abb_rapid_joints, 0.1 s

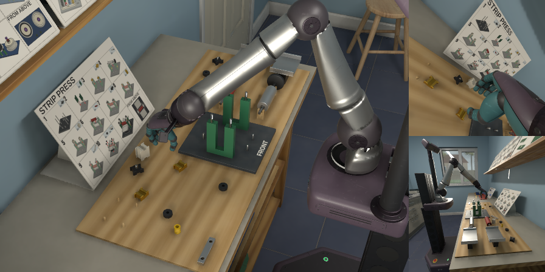R joints -7 30 21 100 -64 42 76, 575 135 156, -3 -18 -98, 99 -17 1, 40, tips 15 19 124, 21 74 126, 4 75 125, -12 76 122, -27 78 110. Torso joints 654. Base. Camera 15 1202 1237, 28 -70 -66, -93 -38 0
MoveAbsJ [-7.0,29.7,21.3,99.8,-64.3,41.9,76.2], vmax, fine, tool0;
g_MoveTo 40.5;
Set_thumb [15.1,19.1,124.2];
Set_index [20.7,74.4,125.5];
Set_middle [3.9,74.7,125.3];
Set_ring [-12.3,75.7,121.7];
Set_little [-27.4,77.6,109.6];
Set_torso [653.6];
Set_base [0.0,0.0,0.0];

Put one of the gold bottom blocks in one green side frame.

MoveAbsJ [-11.9,36.6,20.5,93.2,-65.0,41.1,84.1], vmax, fine, tool0;
g_MoveTo 41.0;
Set_thumb [15.2,18.7,124.2];
Set_index [20.7,74.5,125.5];
Set_middle [3.9,75.2,125.3];
Set_ring [-12.4,75.7,121.7];
Set_little [-27.4,77.5,109.6];
